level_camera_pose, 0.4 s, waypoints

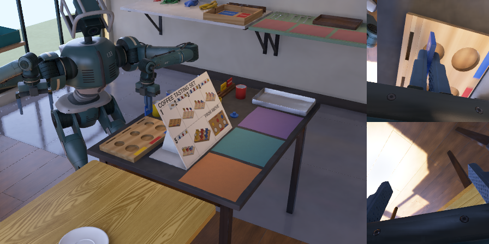R -614 794 1612, -1 100 0, 93 1 37, 110. L -169 906 1858, 0 100 1, 85 0 -52, 5. Base. Camera 1007, 0 47 88, 100 0 0
R347698653499600500593501537110 L458726715500600501585500448005 B500500500

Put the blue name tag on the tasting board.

L456727714500600500585500448005
